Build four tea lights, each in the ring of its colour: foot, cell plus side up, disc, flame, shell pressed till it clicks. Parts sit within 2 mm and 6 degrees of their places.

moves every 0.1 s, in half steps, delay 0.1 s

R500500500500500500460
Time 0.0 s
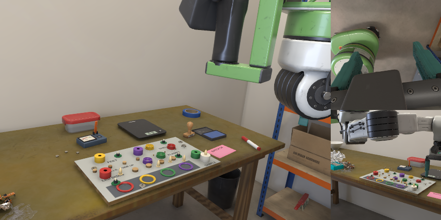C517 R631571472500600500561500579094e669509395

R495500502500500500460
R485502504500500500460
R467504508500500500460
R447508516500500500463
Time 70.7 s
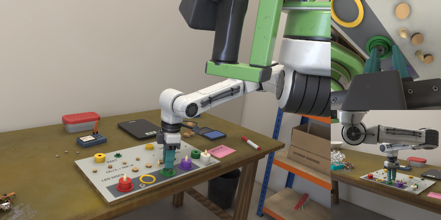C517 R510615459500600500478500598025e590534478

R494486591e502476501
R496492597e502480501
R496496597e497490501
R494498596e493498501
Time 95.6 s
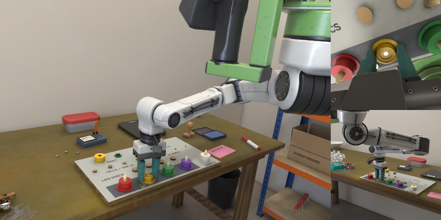C517 R493620441500600500589500546039e570546477

R501482498
R500470496500502500500
R496462489500508500485
R490480470500528500500e479500498
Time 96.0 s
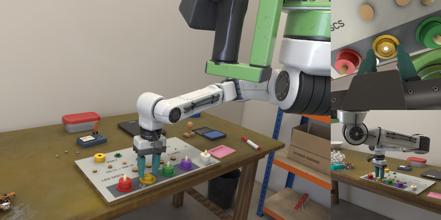C517 R493615440500600500589500545039e570544477

R482504451500544500500e466522492
R483522449500542500500e466536487
R489528461500532500500e475536487
R495520479499518502500
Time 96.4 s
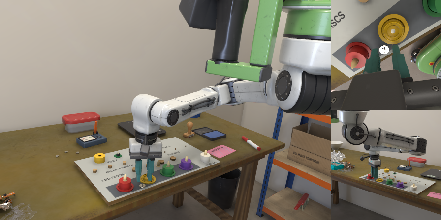C517 R490616431500600500598500519024e564548476

hold
hold
R500500500500500500500
hold
R500508500
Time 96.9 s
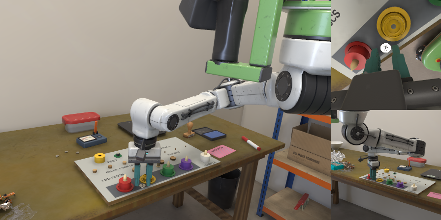C517 R490618429500600500599500513024e563551475

R501516498
R501514498
R500506500500500500491
hold
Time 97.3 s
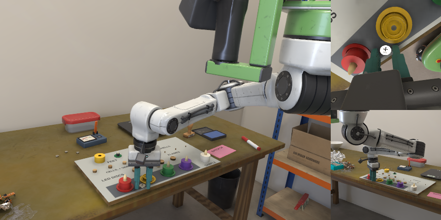C517 R490621429500600500599500513024e563552474

R500500500
hold
hold
hold
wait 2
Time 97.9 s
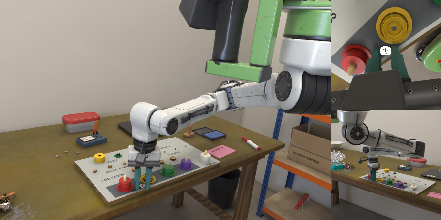C517 R490621429500600500599500513019e563553474

R500498500
R500486500
R501474503500496500496
R508472520500476500500
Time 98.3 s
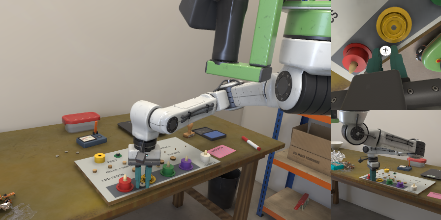C517 R490619429500600500599500514019e563552474

R517478538500454500500
R519492546500444500500e533458514
R519504543501446498500
R511506528501468498500
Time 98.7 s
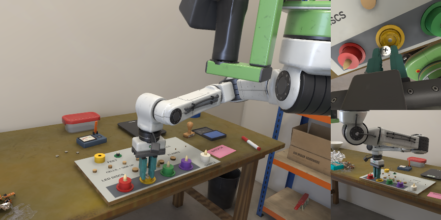C517 R493616437500600500589500546019e568545477

R504502511500488500500
hold
hold
R501502498
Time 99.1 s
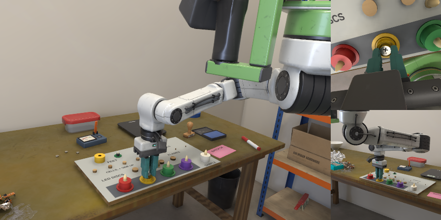C517 R494616440500600500584500554019e570543478

R501504498
R501506498
R500504500500500500510
R500502500500500500506
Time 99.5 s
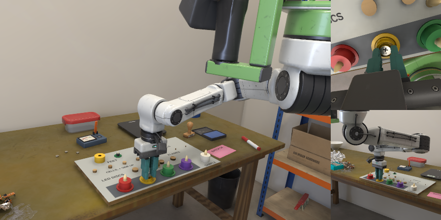C517 R494617439500600500584500554019e570543477

hold
hold
hold
R498496504
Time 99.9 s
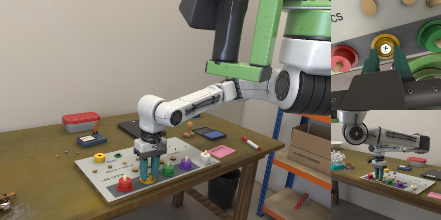C517 R494617439500600500584500554029e570544477

R494494508
R481490524
R468486542
R453488557
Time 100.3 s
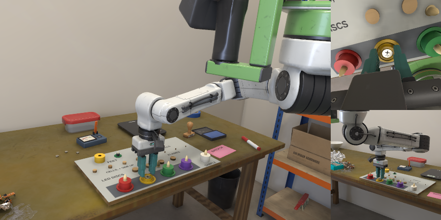C517 R491616443500600500584500554027e569543477

R446492567e467482499
R442496571
R441496573
R442498574
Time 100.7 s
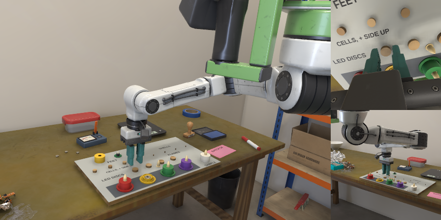C517 R479615458500600500584500554025e563540477

R443498572e455496491
R445500569e452494489
R447500565e451498486
R460500549e459498488
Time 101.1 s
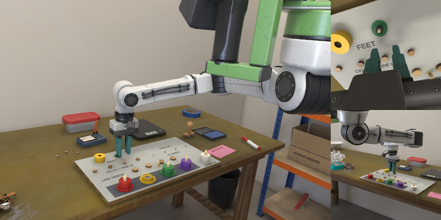C517 R467615473500600500584500554025e553539475

R476502530
R488500514
hold
hold
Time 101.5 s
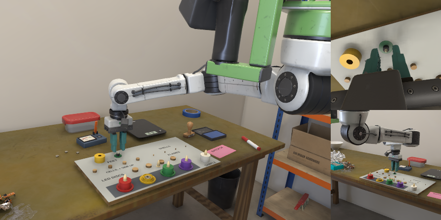C517 R462615479500600500584500554025e546539473

hold
hold
R503516499
R503530499
R501526498
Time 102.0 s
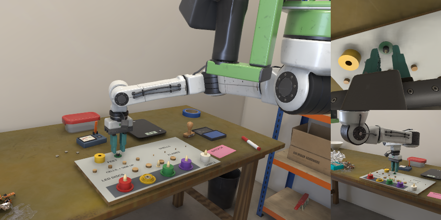C517 R463617479500600500584500554025e546540473

R500512500
hold
hold
R499498497500500500484
hold
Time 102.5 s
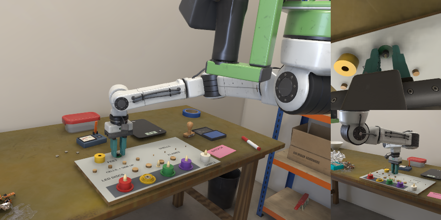C517 R463620479500600500584500554025e546542472

R500498500
hold
hold
R500500500
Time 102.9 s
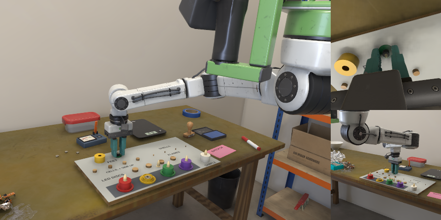C517 R462620479500600500584500554018e546542472

hold
hold
R501498498500500500497
R502494496
R507486490
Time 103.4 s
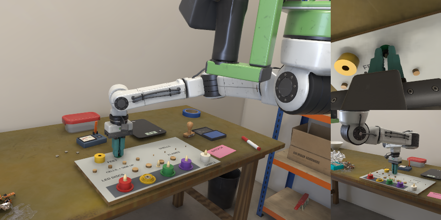C517 R463620479500600500584500554011e546542472

R523476471
R543470450e543482517
R558476431e554482518
R566484419e557490515
